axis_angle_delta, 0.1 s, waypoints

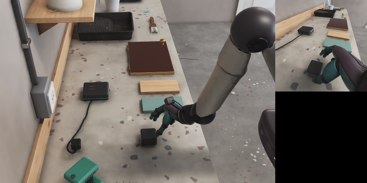R 477 -178 79, 58 0 -82, -1 -100 0, 76, tips 15 1 124, 24 92 126, 6 92 125, -10 40 66, -21 39 59. Camera 598 642 875, -5 -79 -61, -100 6 1

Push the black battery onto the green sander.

position: 0.5 -0.1 -1.2; gripper: 7.3; thumb: 0.0 0.5 0.1; index: 0.0 -0.1 0.0; middle: 0.0 -0.2 0.0; ring: 0.0 0.0 0.0; little: 0.0 0.0 0.0
